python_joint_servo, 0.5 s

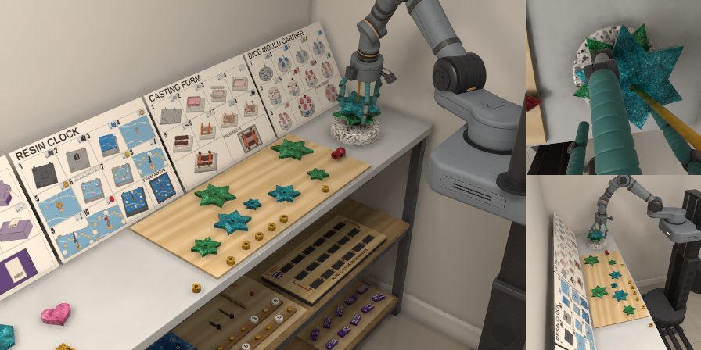R joints 24 1 46 101 -16 27 -68, 595 -266 108, 13 -13 -98, 69 -70 19, 108. Torso joints 902. Base. Camera -410 1488 1075, 53 -67 -52, -78 -63 1
arm.servo_j([0.420, 0.013, 0.797, 1.765, -0.280, 0.470, -1.183])
arm.gripper.move(0.108)
torso.move(0.902)
base.move(0.000, 0.000, 0.000)

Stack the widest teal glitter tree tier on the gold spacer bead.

arm.servo_j([0.420, 0.014, 0.820, 1.761, -0.275, 0.449, -1.178])
arm.gripper.move(0.104)
